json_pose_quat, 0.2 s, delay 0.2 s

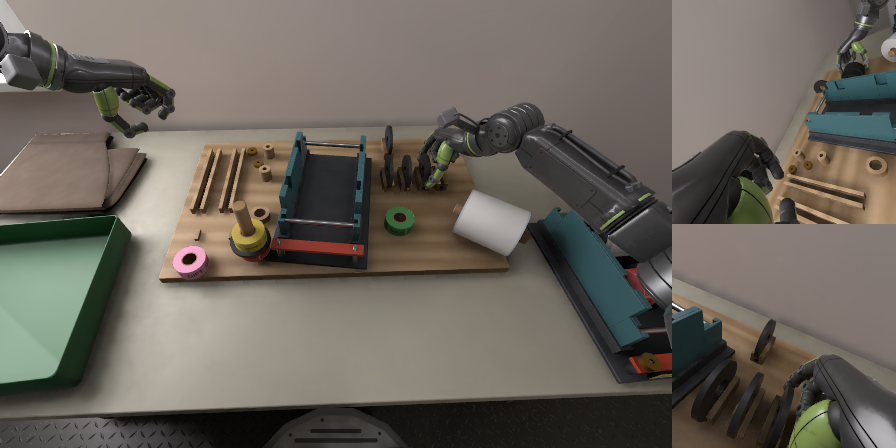R 636 -200 60, -1 34 -94, 100 4 0, 48, tips 16 3 124, 15 89 125, 6 43 74, -10 40 66, -22 39 59. L 568 305 220, 7 -18 -98, -70 69 -18, 11, tips 17 -28 106, 18 -66 107, 6 -43 74, -10 -40 66, -21 -39 59. Base. Head 0 52. Camera 99 1 545, 62 0 -79, 0 -100 0
{"right": {"position": [0.636, -0.200, 0.060], "rotation": [0.123, -0.682, -0.711, -0.118], "gripper": 0.048, "thumb": [0.016, 0.003, 0.124], "index": [0.015, 0.089, 0.125], "middle": [0.006, 0.043, 0.074], "ring": [-0.010, 0.040, 0.066], "little": [-0.022, 0.039, 0.059]}, "left": {"position": [0.568, 0.305, 0.220], "rotation": [0.004, 0.382, -0.919, 0.098], "gripper": 0.011, "thumb": [0.017, -0.028, 0.106], "index": [0.018, -0.066, 0.107], "middle": [0.006, -0.043, 0.074], "ring": [-0.010, -0.040, 0.066], "little": [-0.021, -0.039, 0.059]}, "base": [0.000, 0.000, 0.000], "head": [-0.001, 0.900]}

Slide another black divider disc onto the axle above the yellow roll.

{"right": {"gripper": 0.031, "thumb": [0.016, 0.016, 0.124], "index": [0.016, 0.076, 0.125], "middle": [0.006, 0.043, 0.071], "ring": [-0.010, 0.040, 0.063], "little": [-0.021, 0.039, 0.056]}, "left": {"position": [0.567, 0.305, 0.220], "gripper": 0.012, "thumb": [0.018, -0.028, 0.106], "index": [0.017, -0.066, 0.107]}}
